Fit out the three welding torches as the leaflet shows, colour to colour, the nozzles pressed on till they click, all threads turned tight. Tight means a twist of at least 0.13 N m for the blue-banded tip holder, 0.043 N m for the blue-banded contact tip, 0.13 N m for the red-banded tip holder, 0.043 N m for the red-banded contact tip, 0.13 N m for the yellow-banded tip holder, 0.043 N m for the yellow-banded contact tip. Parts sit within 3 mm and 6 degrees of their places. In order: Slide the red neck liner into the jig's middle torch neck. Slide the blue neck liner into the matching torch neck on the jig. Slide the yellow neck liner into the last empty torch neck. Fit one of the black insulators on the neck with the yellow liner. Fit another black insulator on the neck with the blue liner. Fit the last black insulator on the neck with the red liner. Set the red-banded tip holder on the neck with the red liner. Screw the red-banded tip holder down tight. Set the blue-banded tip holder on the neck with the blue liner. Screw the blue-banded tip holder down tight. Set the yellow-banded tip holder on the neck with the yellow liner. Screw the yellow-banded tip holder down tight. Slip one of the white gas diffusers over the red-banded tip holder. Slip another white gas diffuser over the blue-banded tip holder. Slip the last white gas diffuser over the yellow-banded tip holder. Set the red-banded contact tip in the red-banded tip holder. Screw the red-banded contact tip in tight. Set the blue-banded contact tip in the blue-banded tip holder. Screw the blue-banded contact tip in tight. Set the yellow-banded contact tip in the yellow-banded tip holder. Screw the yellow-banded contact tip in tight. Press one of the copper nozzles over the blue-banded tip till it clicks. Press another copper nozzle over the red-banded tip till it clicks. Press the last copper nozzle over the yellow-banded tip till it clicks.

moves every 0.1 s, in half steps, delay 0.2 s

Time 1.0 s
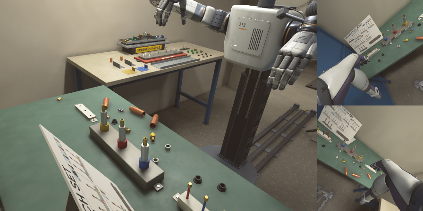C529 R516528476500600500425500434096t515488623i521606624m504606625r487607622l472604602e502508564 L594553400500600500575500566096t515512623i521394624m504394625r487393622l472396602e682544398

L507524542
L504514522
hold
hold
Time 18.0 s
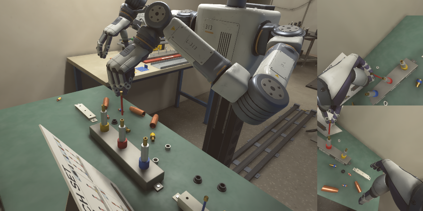C529 R461560465500600500425500434096t515488623i521606624m504606625r487607622l472604602e460536560 L478567390500600499586500552000t515463624i516443626m507455563r490458556l478459551e564554364

L500510500500500502500
hold
hold
L500502500
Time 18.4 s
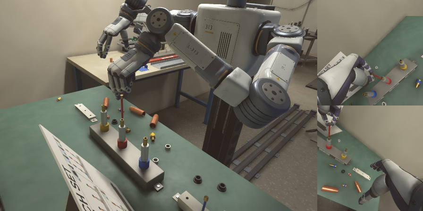C529 R461560465500600500425500434096t515488623i521606624m504606625r487607622l472604602e460536560 L478570390498600500586502552000t515463624i516443626m507455563r490458556l478459551e565557364

hold
hold
hold
hold
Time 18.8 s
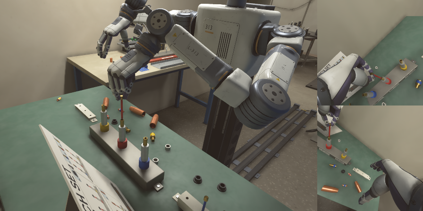C529 R461560465500600500425500434096t515488623i521606624m504606625r487607622l472604602e460536560 L478570390498600500586502552000t515463624i516443626m507455563r490458556l478459551e566557364

L500500498
L502504498
L502508498
L500510498
L500508498
L500504500
hold
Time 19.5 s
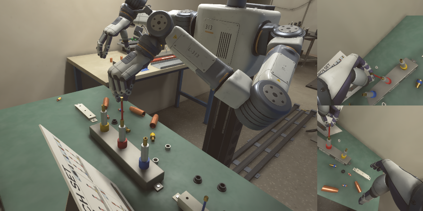C529 R461560465500600500425500434096t515488623i521606624m504606625r487607622l472604602e460536560 L478571390498600500586502552000t515463624i516443626m507455563r490458556l478459551e566558364

hold
hold
hold
L500504502
L500512502498500500500
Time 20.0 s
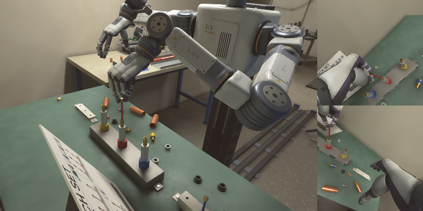C529 R461560465500600500425500434096t515488623i521606624m504606625r487607622l472604602e460536560 L478572390498600500586502552000t515463624i516443626m507455563r490458556l478459551e566558364

L500522502
L500528502496500500500
L500536502
L500540502
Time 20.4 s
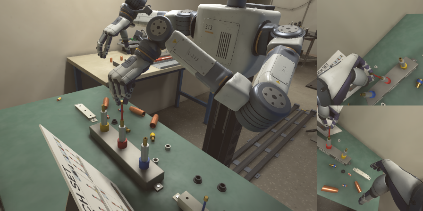C529 R461560465500600500425500434096t515488623i521606624m504606625r487607622l472604602e460536560 L478575390498600499586502552000t515463624i516443626m507455563r490458556l478459551e567559364

L500542500
L500542500
L500538500e512514498
L500530500
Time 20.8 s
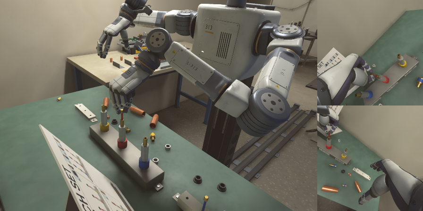C529 R461560465500600500425500434096t515488623i521606624m504606625r487607622l472604602e460536560 L478583390498600498586503552000t515463624i516443626m507455563r490458556l478459551e568563365

L500518500
L500510500
hold
hold
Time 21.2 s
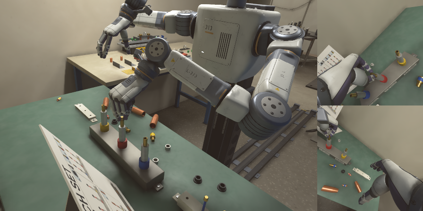C529 R461560465500600500425500434096t515488623i521606624m504606625r487607622l472604602e460536560 L478588390498600498586503552000t515463624i516443626m507455563r490458556l478459551e570565365

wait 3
Lt500494499i501507498
Lt500501500i500501500
Lt500502500i500498500
Lt500504500i499496500
Lt500507499i499493499m500500502r500501502l500501502
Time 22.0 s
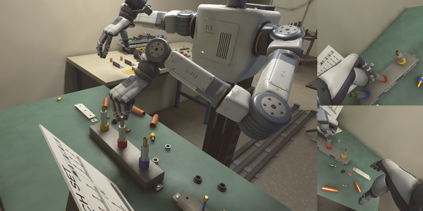C529 R461560465500600500425500434096t515488623i521606624m504606625r487607622l472604602e460536560 L478588390498600498586503552001t515464625i516442626m507455563r490458556l478459551e570566365

Li499493499m500502506r501503503l500501504
Lt500503500i500496500m500501504r500501506l500501503
L500500500m500501507r500501504l501501505
Lm500500505r500500503
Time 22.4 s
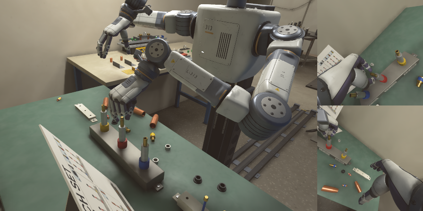C529 R461560465500600500425500434096t515488623i521606624m504606625r487607622l472604602e460536560 L478589390498600498586503552010t515471624i515436625m507456567r490460559l478460554e570566365

Li500501500m500500505r500500502l501501504
Lr500500502l500500502
Lm499500502r500500502
L500496500r500500502
L500490498500502500500r500500502l501500501
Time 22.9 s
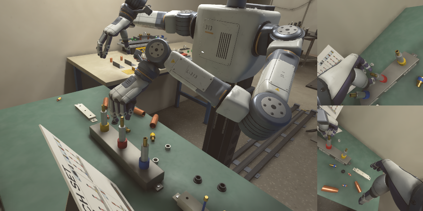C529 R461560465500600500425500434096t515488623i521606624m504606625r487607622l472604602e460536560 L478589390498600498586503552010t515471625i515435626m507456573r490460564l478461559e570566365

L506482492500508500500
L518478482500516500500
L537478465502526500500
L559484445502538500500
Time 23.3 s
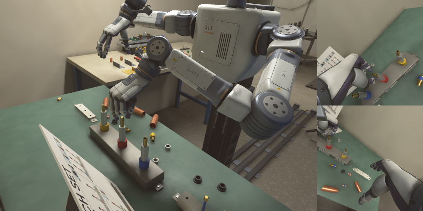C529 R461560465500600500425500434096t515488623i521606624m504606625r487607622l472604602e460536560 L479586389498600498587503549010t515471625i515435626m506456574r490460566l479461560e571565364

L577492426502548500500
L588502414500556498500
L594508408500558498500
L594510408502558498500
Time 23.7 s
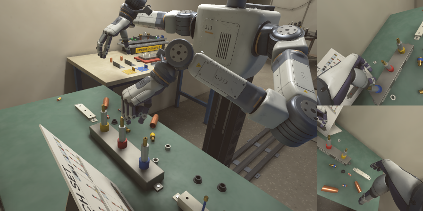C529 R461560465500600500425500434096t515488623i521606624m504606625r487607622l472604602e460536560 L491584377498600499597502522010t515471625i515435626m506456574r490460566l479461560e586563357

L592510408502558500500
L592510408502558500500
L594510408500558498500
L592510408500558498500
